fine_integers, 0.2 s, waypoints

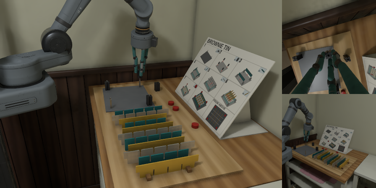R 585 53 101, 6 19 -98, 98 16 9, 26. Base. Camera -9 -873 470, 50 77 -41, 84 -54 0
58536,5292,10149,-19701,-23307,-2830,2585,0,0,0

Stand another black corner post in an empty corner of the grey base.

58488,5251,9716,-19718,-23306,-2850,1630,1,1,0
